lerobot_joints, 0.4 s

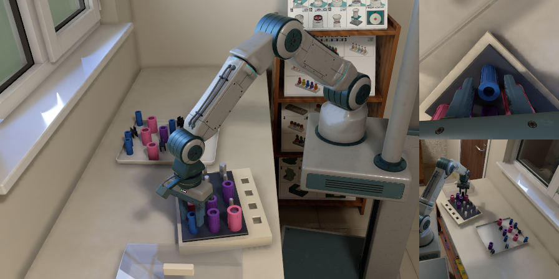R joints -50 46 1 83 -1 50 -18, 433 463 91, 0 0 -100, 94 -35 0, 39. Torso joints 505. Base. Camera 152 1232 841, 24 -81 -53, -97 -25 -5
{"j1.pos": -50.4, "j2.pos": 46.5, "j3.pos": 1.0, "j4.pos": 83.4, "j5.pos": -0.7, "j6.pos": 50.0, "j7.pos": -18.0, "grip.pos": 35, "t1.pos": 505.1, "forward.pos": 0.0, "left.pos": 0.0, "turn_left.pos": 0.0}

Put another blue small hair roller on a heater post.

{"j1.pos": -50.0, "j2.pos": 43.9, "j3.pos": 1.1, "j4.pos": 83.3, "j5.pos": -0.8, "j6.pos": 52.7, "j7.pos": -18.3, "grip.pos": 35, "t1.pos": 505.2, "forward.pos": 0.0, "left.pos": 0.0, "turn_left.pos": 0.0}
